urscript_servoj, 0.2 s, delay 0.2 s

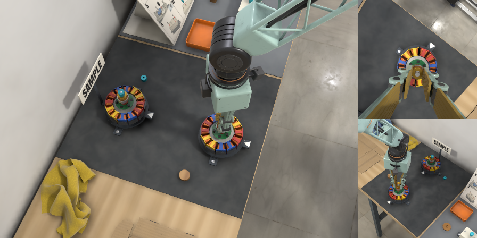R joints -11 44 97 0 38 162, 830 154 124, 0 0 -100, -47 88 0, 25. Torso joints 165. Camera 731 649 1131, 19 -41 -89, -94 -33 -5
servoj([-0.1887, 0.7748, 1.6985, 0.0061, 0.6638, 2.8328])
rq_move(219)
set_torso([0.165])

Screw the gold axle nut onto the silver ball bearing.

servoj([-0.1893, 0.7761, 1.6980, 0.0035, 0.6640, 2.8294])
rq_move(203)
